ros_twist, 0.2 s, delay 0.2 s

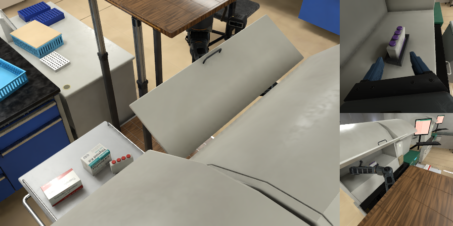R 991 -277 293, 33 -81 -48, -92 -39 1, 72. Camera 1389 -1281 1492, -49 48 -73, 70 71 -1

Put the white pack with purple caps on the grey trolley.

twist: {linear: {x: 0.010, y: -0.010, z: 0.004}, angular: {x: -0.03, y: -0.05, z: -0.10}}
gripper: {position: 0.072}
